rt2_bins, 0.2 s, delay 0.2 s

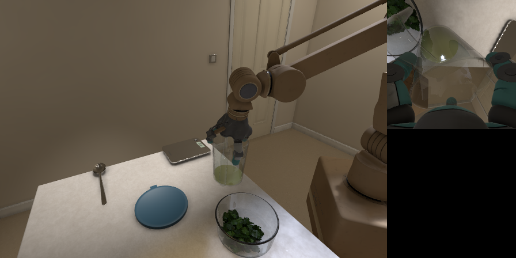R 522 150 235, 16 -17 -97, 43 -87 23, 115, tips 0 -66 120, 57 33 120, -62 36 121. Camera 442 723 582, 30 -84 -45, -95 -32 -3

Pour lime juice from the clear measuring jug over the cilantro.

0 118 157 126 154 129 136 62 128 128 128 128 128 128 128 128 128
